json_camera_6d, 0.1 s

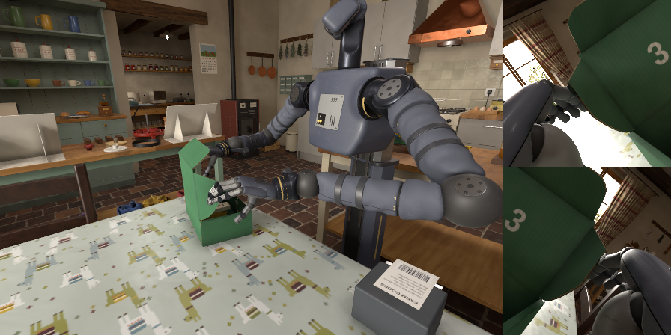R -210 14 954, -49 83 -26, -51 -52 -68, 78, tips 15 1 124, 20 94 126, 4 93 125, -12 94 122, -27 95 107. L -68 106 663, -69 70 17, 71 64 28, 78, tips 15 0 124, 20 -93 125, 4 -93 125, -13 -94 122, -27 -95 107. Base. Camera 433, -1 -95 -30
{"right": {"position": [-0.210, 0.014, 0.954], "rotation": [0.703, 0.205, -0.681, -0.511, -0.521, -0.684], "gripper": 0.078, "thumb": [0.015, 0.001, 0.124], "index": [0.020, 0.094, 0.126], "middle": [0.004, 0.093, 0.125], "ring": [-0.012, 0.094, 0.122], "little": [-0.027, 0.095, 0.107]}, "left": {"position": [-0.068, 0.106, 0.663], "rotation": [-0.089, -0.313, 0.945, 0.714, 0.642, 0.280], "gripper": 0.078, "thumb": [0.015, 0.000, 0.124], "index": [0.020, -0.093, 0.125], "middle": [0.004, -0.093, 0.125], "ring": [-0.013, -0.094, 0.122], "little": [-0.027, -0.095, 0.107]}, "base": [0.000, 0.000, 0.000]}

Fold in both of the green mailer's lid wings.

{"right": {"position": [-0.190, 0.019, 0.943], "rotation": [0.705, 0.210, -0.677, -0.509, -0.515, -0.689], "gripper": 0.078, "thumb": [0.015, 0.000, 0.124], "index": [0.022, 0.094, 0.126], "middle": [0.004, 0.093, 0.125], "ring": [-0.012, 0.095, 0.122], "little": [-0.027, 0.096, 0.107]}, "left": {"position": [-0.066, 0.100, 0.686], "rotation": [-0.085, -0.307, 0.948, 0.718, 0.641, 0.272], "gripper": 0.079, "thumb": [0.015, 0.000, 0.124], "index": [0.023, -0.094, 0.125], "middle": [0.004, -0.093, 0.125], "ring": [-0.013, -0.093, 0.122], "little": [-0.027, -0.095, 0.107]}, "base": [0.000, 0.000, 0.000]}
